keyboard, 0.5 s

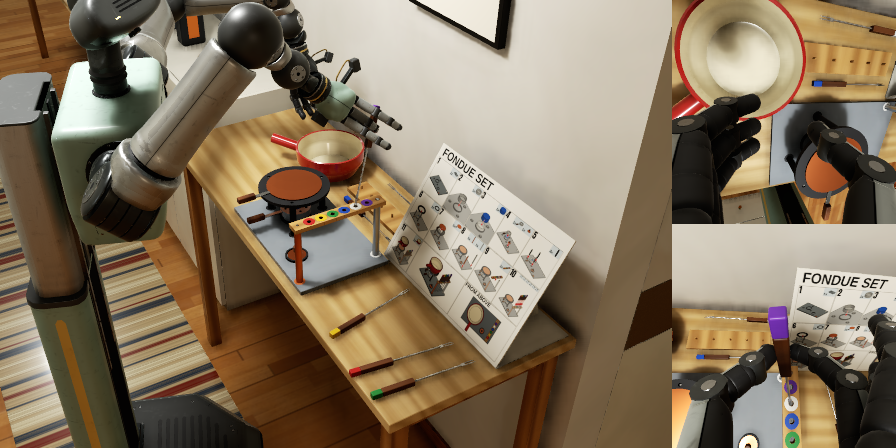R 65 796 1455, 68 68 26, 51 -19 -84, 8, tips 0 -15 145, 23 79 145, 0 11 146, -23 87 141. L -62 931 1782, 26 95 -19, 46 -30 -84, 42, tips 0 31 145, 23 -29 147, 0 -29 147, -23 -30 147. Base. Camera 1135, 0 59 81, 100 1 0

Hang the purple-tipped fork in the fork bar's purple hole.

R> a22 r32 s36 i12 e1 l8 x8
